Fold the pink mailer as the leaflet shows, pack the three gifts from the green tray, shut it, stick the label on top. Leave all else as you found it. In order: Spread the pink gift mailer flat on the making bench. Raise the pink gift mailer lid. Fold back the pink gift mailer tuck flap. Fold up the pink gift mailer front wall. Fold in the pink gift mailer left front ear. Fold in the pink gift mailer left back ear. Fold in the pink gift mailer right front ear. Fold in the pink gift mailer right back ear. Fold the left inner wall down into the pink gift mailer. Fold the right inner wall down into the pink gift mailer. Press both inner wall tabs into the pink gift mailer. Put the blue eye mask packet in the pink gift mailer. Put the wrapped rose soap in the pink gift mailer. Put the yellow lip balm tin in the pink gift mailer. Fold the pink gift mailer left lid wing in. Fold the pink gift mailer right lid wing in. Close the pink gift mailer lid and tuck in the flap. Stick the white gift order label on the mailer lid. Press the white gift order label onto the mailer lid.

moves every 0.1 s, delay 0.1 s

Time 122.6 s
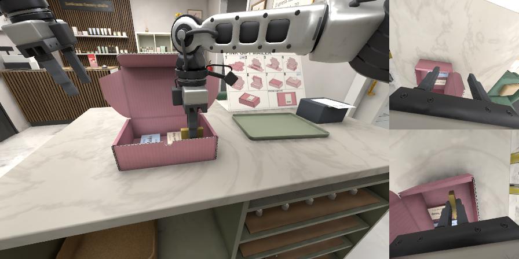C527 R499555333500600504517504401011e564500298 L432523340518596521481482597068e405508269 E488527

R500514501498500500500
R500507500
R500506500500500500513
R500504500
hold
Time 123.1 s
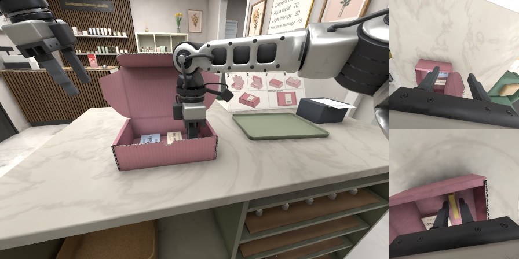C527 R499562334500600500517500401024e563505301 L432523340518596521481482597068e405508269 E488527

hold
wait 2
R501488500
R501475499501500500504
R502463497508500502500
R507459496515499503507e518475479
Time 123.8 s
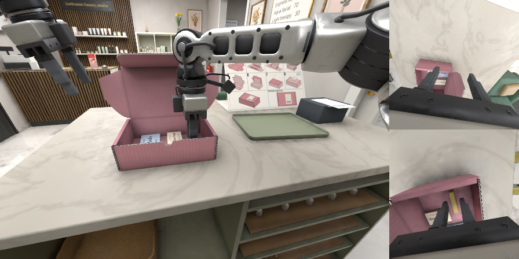C527 R499555333500600502517502401028e564503300 L432523340518596521481482597068e405508269 E488527

R521463497516497503500
R533472499512496503508
R541482502508494503500
R544488503505493503508
R544487506502492502500
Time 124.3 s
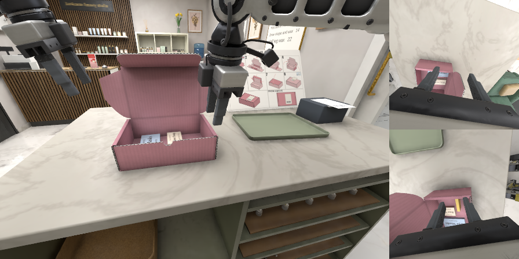C527 R515539333492597525523526406051e581496289 L432523340518596521481482597068e405508269 E488527

R542484509501492502508
R536480516500494502500e519507491
R527477524497497503506e503501498
R510480533494502505500e484497510
R496485540492507506504
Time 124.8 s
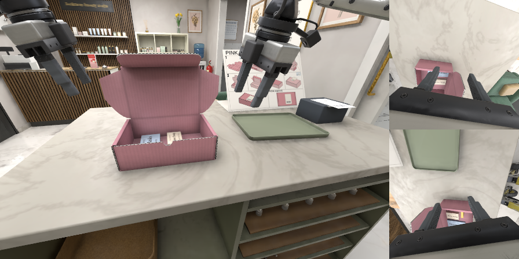C527 R534528341484596522531527409064e595501285 L432523340518596521481482596068e405508270 E488527

R489488541492509506500
R486489539493509506500
R490493526496506504500
R495498510
hold
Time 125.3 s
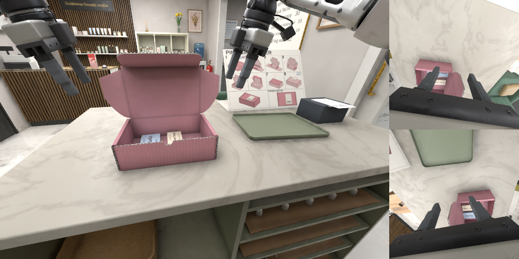C527 R529523359477596513517517403068e576500295 L432523340518596521481482597068e405508269 E488527

hold
R499500500500500500500 L498500508500505501500
R497500499 L499499515500509501500
R490502499 L508501512
R483503497500500500497 L517503506500502501500
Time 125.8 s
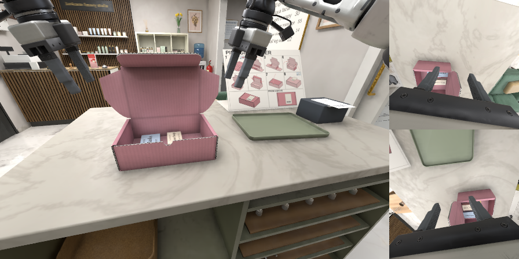C527 R528523359476596513517518403068e575500295 L432523344518596519488482598068e409508272 E488527

R479503496 L520504503
R480503497500500500479 L520503503500500500476
R487502499 L512502502
hold
L500500500
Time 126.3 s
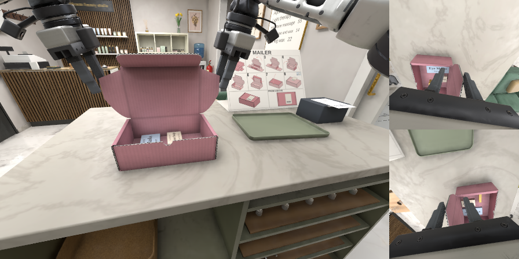C527 R519524358477596513517517403044e570500297 L441524345518596519489483598044e414508275 E488527

R500500500500500500478 L500500500500500500478
hold
hold
hold
R500500499500500500478 L500500500500500500478
hold
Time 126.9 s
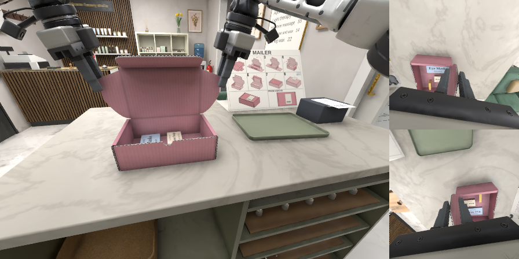C527 R519524358477596513517517403022e570500297 L441524345518596519489482598022e414508275 E488527

L500500500
hold
R500500499500502501500 L500500499501497500500
R501501493501514503500 L502501492502485497500
R501502486502527506500e528492484 L504502486504472495500
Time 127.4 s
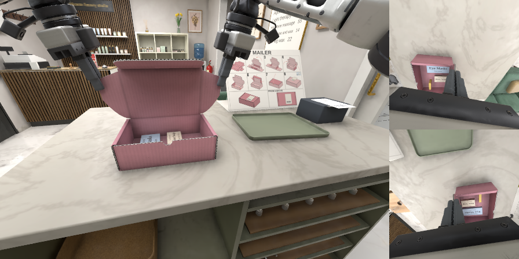C527 R519525358477596513515517403002e571500297 L441524345518596519488483598002e413508274 E488527

R499503482502533507500 L507503482505466494500
R497504481501534508500 L509504483505464493500
R495505482501534508500 L511505485504464492500
R493504483501534508500 L512505486504465492500
R491504485500534509500 L514504488504465492500
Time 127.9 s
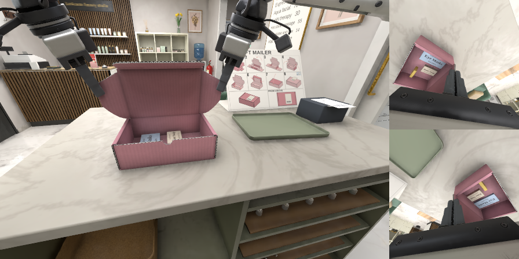C527 R518526349477592531457519412002e584496287 L445526336512592537432480570002e399509265 E488527

R490504486500534509500e497485487 L516505490504465491500e502489494
R488504488500533509500e492483487 L517505492504465491500
R487503489501533510500 L517504493504465491500
R486503491501534510500 L517504497505466490500
R486503493502531510500e485491498 L516504498506468491500
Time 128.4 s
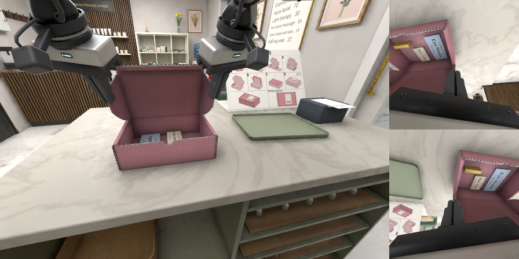C527 R512529342486588545411508456002e582488281 L453529331498588548401491511002e401504263 E488527

R492507492508519508500e499497498 L511507495510480495500
R500512491514507505500e513502495 L505512492515493500500
R502514490517501503500e517505495 L502514490518499503500
R502515491517500503500e514507499 L501515491518500504500
R502515493517501503500e510508503 L501516492517500503500
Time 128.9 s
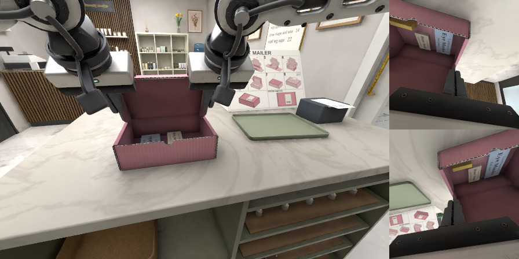C527 R509534337489575565401499484002e583487278 L458534328488575565402501480002e401502261 E488527

R502516493517501503500e504506504 L501516493517500503500
R501517495517501503500e500507508 L500517494517500503500
R501515496516500503500e497509513 L501516495517500503512
R500509498510500502500e497507511 L500510497510500502500
L500503498502501502500
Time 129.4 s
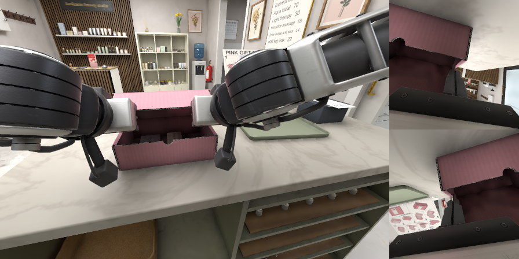C527 R510542333485549586401499484002e586492282 L458542324484549586402501481006e398504260 E488527

L500498493495501501500
L502495486491502500500
L502495483489502500500
L499494484488501499492
R500500500 L487484491485501495500
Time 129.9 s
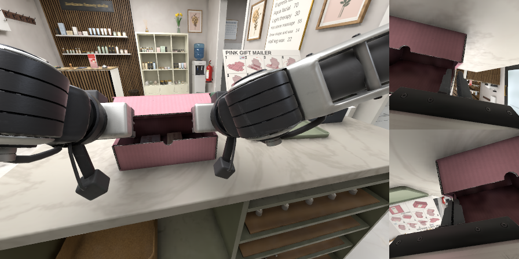C527 R510543333485547587401499484002e586492283 L459542319486556582401498484014e397503258 E488527

L476475501481501491495
L476475513478502489500
L483478522476504488500
L489484528476504488500
L493489531477504490500
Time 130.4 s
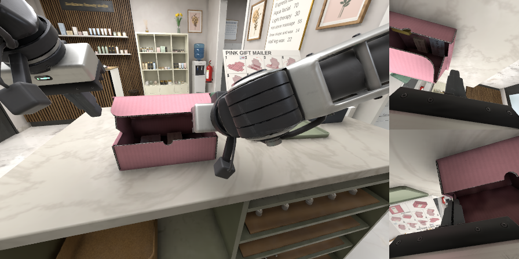C527 R510543333485547587401499484002e586492283 L450531322500583556401509487000e392505253 E488527

L499496535480503491500
L504503539484501493500
L513508538487500495500
L527509532491500497500
L538507523495500498500
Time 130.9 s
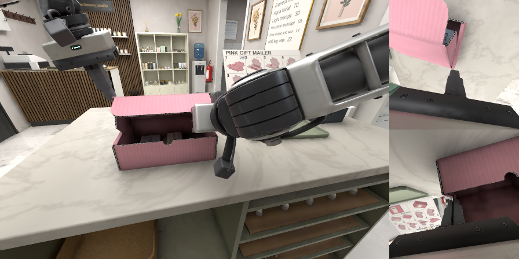C527 R510543333485547587401499484002e586492283 L451529341516596522403519486000e410506271 E488527

L544505514
L546507505
L545512499
L532513495
R500500500500500500512 L514510494
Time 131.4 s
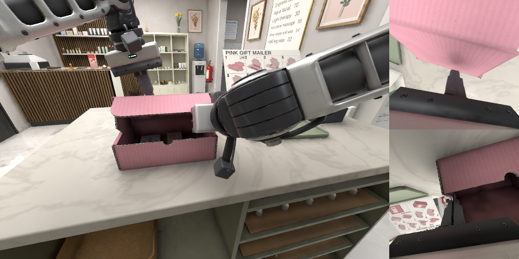C527 R510543333485547587401499484002e586492283 L474534346518597517403520485000e429507280 E488527

L502505496
R501500500501499499500 L500503498
R502499496498499498500
R503496489493499497500
R504494484490499496500
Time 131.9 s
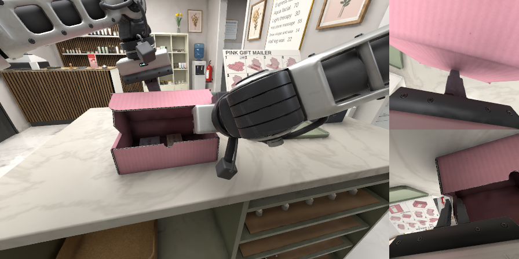C527 R510543332485549586402500483014e586492282 L478537345518597518403520485000e428508280 E488527

R505495483489498496486
R513488484489499498500 L500500500
R525476485490500501500e534515485
R524464487487499503500e532518487
R512457491482496504500e516508491
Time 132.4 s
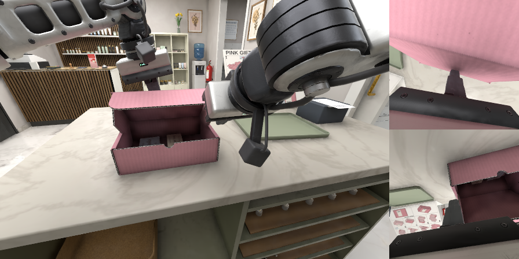C527 R517536323485565575402500481000e596494275 L478537345518597518403521485000e428508280 E488527

R489460492482494504500
R466471492486494504500
R452486492491496504500
R447497493494497503500
R451508496497498502500e462486511
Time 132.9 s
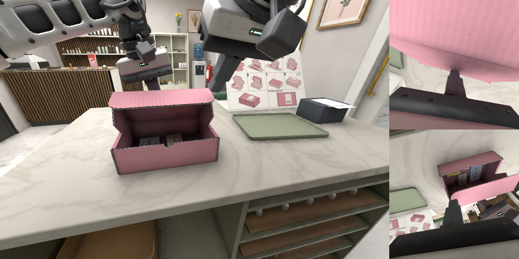C527 R507519319474581553404487474000e591491277 L478537345518597518403520485000e428508280 E488527

R458520501498499502500e468492511
R473519503499499502500e480498509
R489510503
hold
hold
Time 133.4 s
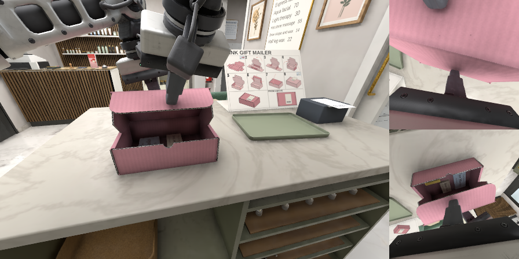C527 R489525318471582549406483472000e576487282 L478537345518597518403520485000e428508280 E488527

L500500499
R501504499502499501500 L500500494500499500500
R501509498504498501500 L500500490500498500500
R501514498504498501500 L501502490499498500500e493495495
R501518497504499501500 L501505492
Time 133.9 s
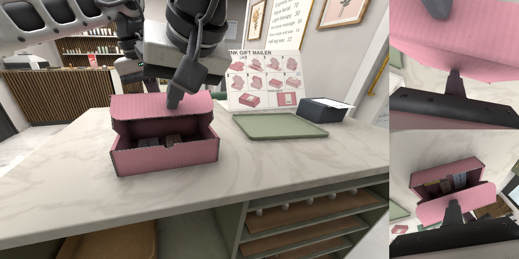C527 R489528318468580552406483469000e578487282 L478537342518597518404521483000e426507280 E488527

R501520498504500501500 L502507494
R501518499504500500500 L501507496
R500516501504500500500 L501507497
R500514503504501501500 L501506497
R499513504503501501500 L500505498
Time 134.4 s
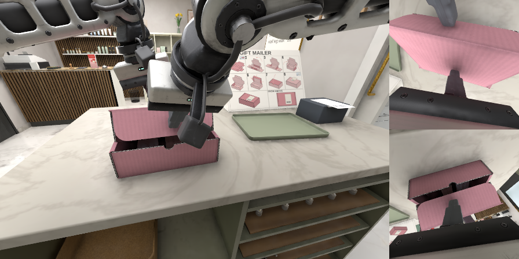C527 R490537317467575558407484467000e579488282 L479539339517597518404521483000e423507278 E488527

R499512504502500500500 L500506498
R500513502502500500500 L501507497
R500513500 L501508497
R500508500
L500504499
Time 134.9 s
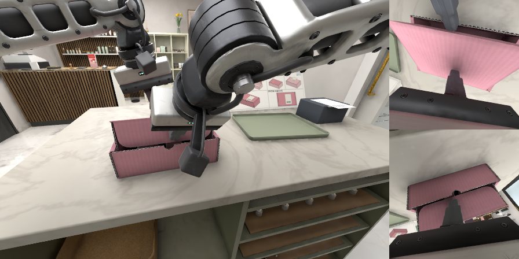C527 R490544317467573560407484467000e578489284 L479541338517597518404521483000e421507278 E488527

L500503499
hold
R500499501500500500500
R500500500500498500500e503500498 L499505496499498500500
R503499498501495499510e508501496 L498508493499496500500
R518491491503495493506 L499511493500497501500
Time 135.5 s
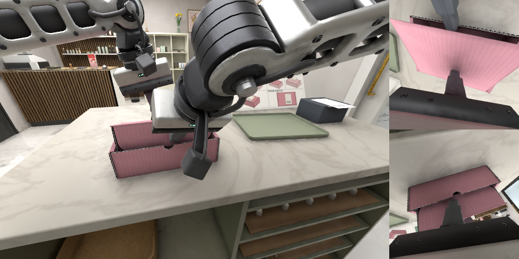C527 R490544316466573559408485465000e579489283 L479542337517597518404521481000e421507278 E488527

R534483486505494486507 L500513495
R543483492508487479500 L501513497499500500500
R546487502509480474505 L500512499
R546490510510476473500e536518488 L500510500
R547491513510476474505e535523489 L500508500
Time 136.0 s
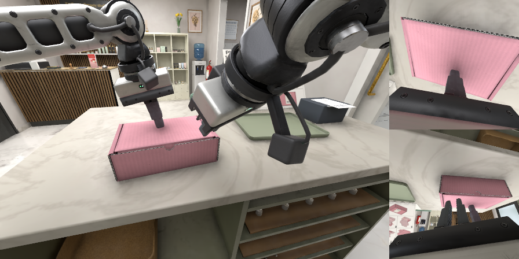C527 R510537313476575561420521443013e593492276 L479547335517597519404521479000e418509277 E488527

R548493515509480477500e535533494
R550496518507484480503
R551498520506487483500
R550498520506489486503
R549499520506491489500
